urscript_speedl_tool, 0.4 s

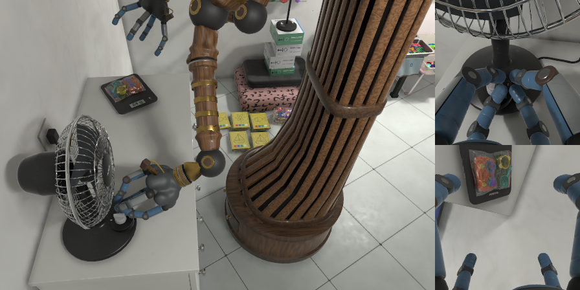R -321 702 1231, -59 70 -41, -81 -50 31, 180, tips 0 -100 179, 99 0 179, 0 99 179, -100 0 179. L -264 817 514, -89 41 -22, -45 -65 61, 14, tips 0 18 179, 18 0 179, -2 -15 177, -18 0 179. Camera 1671, 0 74 67, 100 -1 0

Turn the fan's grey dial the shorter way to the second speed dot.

speedl(in_tool([0.000, 0.000, 0.000, 0.00, 0.00, 0.00]), a=5) # right
rq_move(20) # right
set_thumb([0.000, 0.000, 0.000]) # right
set_index([0.000, 0.000, 0.000]) # right
set_middle([0.000, 0.000, 0.000]) # right
set_ring([0.000, 0.000, 0.000]) # right
speedl(in_tool([0.017, -0.022, -0.013, 0.00, 0.00, 0.00]), a=5) # left
rq_move(230) # left
set_thumb([0.000, 0.000, 0.000]) # left
set_index([0.000, 0.000, 0.000]) # left
set_middle([0.005, -0.005, 0.003]) # left
set_ring([0.000, 0.000, 0.000]) # left
